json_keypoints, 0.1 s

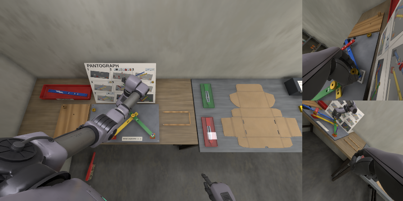R 251 -270 166, 0 0 -100, 70 71 0, 0, tips 33 78 95, 26 110 121, 5 40 64, -11 37 59, -27 36 54. L 366 367 48, -1 0 -100, 99 -13 -1, 17, tips 15 -31 124, 22 -63 125, 5 -63 125, -11 -40 60, -27 -38 55. Base. Head 35 68. Camera 207 33 939, 31 22 -93, 57 -82 0
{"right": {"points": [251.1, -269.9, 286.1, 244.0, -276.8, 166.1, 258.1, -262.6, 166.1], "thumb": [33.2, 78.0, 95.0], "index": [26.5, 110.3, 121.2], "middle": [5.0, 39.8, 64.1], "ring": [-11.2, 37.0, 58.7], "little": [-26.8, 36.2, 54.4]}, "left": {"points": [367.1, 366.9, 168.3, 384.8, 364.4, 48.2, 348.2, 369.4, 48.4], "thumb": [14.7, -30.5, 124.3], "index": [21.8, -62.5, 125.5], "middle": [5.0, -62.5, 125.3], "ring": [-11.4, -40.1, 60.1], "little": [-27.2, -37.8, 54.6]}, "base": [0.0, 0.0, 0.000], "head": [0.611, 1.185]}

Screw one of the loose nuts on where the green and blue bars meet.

{"right": {"points": [251.1, -270.0, 286.1, 244.0, -276.9, 166.1, 258.0, -262.7, 166.1], "thumb": [32.9, 78.1, 94.4], "index": [26.3, 110.4, 121.2], "middle": [5.0, 40.0, 64.7], "ring": [-11.1, 37.1, 58.6], "little": [-26.6, 36.2, 54.4]}, "left": {"points": [367.1, 366.7, 168.5, 377.5, 364.9, 48.4, 355.4, 368.5, 48.5], "thumb": [18.8, -60.5, 112.0], "index": [20.9, -46.7, 120.1], "middle": [5.0, -47.9, 118.9], "ring": [-11.4, -40.6, 57.5], "little": [-27.2, -38.3, 53.0]}, "base": [0.1, -0.2, 0.000]}
